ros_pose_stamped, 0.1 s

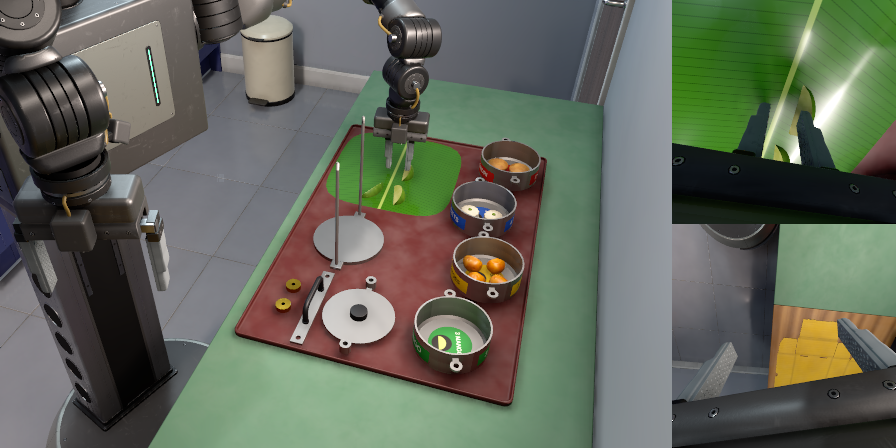R 441 -240 361, 0 0 -100, 76 65 0, 110. L 306 540 31, 0 0 -100, 89 45 0, 31. Base. Camera 950 -485 867, -48 60 -64, 78 63 1
right_pose: {position: {x: 0.4409, y: -0.2403, z: 0.3615}, orientation: {x: 0.421, y: 0.907, z: 0.001, w: 0.002}}
right_gripper: {position: 0.1100}
left_pose: {position: {x: 0.3057, y: 0.5402, z: 0.0306}, orientation: {x: 0.524, y: 0.851, z: -0.001, w: 0.002}}
left_gripper: {position: 0.0306}
base: {forward: 0.0000, left: 0.0000, turn_left: 0.000}

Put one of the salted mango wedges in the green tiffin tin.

right_pose: {position: {x: 0.4405, y: -0.2403, z: 0.3616}, orientation: {x: 0.421, y: 0.907, z: 0.001, w: 0.002}}
left_pose: {position: {x: 0.3137, y: 0.5442, z: 0.0328}, orientation: {x: 0.524, y: 0.851, z: 0.000, w: 0.004}}
left_gripper: {position: 0.0310}
